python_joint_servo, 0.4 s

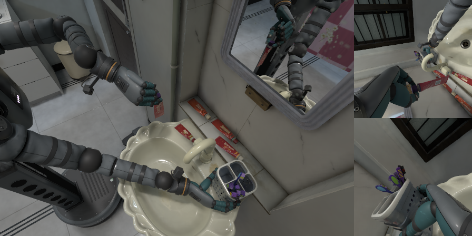R joints 29 7 51 55 -12 3 78, 557 -540 874, 97 -14 -17, -15 -99 0, 96, tips 15 -17 121, 21 112 121, 4 105 125, -12 104 121, -27 97 106. L joints 85 -2 -79 93 -142 56 165, 474 -222 1096, 82 -12 -55, 15 99 0, 5, tips 15 -33 124, 16 -63 126, 7 -44 65, -10 -42 58, -22 -41 53. Torso joints 747. Camera 301 -571 1554, 33 45 -83, 83 -55 3
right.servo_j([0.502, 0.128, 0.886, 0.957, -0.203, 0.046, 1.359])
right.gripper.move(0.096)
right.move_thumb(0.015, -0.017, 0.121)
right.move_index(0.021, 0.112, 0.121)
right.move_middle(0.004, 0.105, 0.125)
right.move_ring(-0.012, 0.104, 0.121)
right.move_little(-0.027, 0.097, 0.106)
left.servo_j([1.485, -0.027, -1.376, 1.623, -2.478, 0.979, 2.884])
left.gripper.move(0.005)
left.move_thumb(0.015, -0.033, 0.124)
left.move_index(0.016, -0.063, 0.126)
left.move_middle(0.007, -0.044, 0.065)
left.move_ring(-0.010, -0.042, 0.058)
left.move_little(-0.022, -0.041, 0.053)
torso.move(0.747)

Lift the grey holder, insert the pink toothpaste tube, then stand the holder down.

right.servo_j([0.503, 0.128, 0.886, 0.956, -0.203, 0.046, 1.360])
right.gripper.move(0.087)
right.move_thumb(0.015, 0.030, 0.125)
right.move_index(0.020, 0.086, 0.128)
right.move_middle(0.004, 0.088, 0.125)
right.move_ring(-0.013, 0.095, 0.123)
right.move_little(-0.028, 0.099, 0.105)
left.servo_j([1.485, -0.028, -1.376, 1.622, -2.478, 0.979, 2.884])
left.gripper.move(0.000)
left.move_thumb(0.015, -0.039, 0.122)
left.move_index(0.016, -0.057, 0.124)
left.move_ring(-0.011, -0.042, 0.058)
left.move_little(-0.021, -0.041, 0.053)
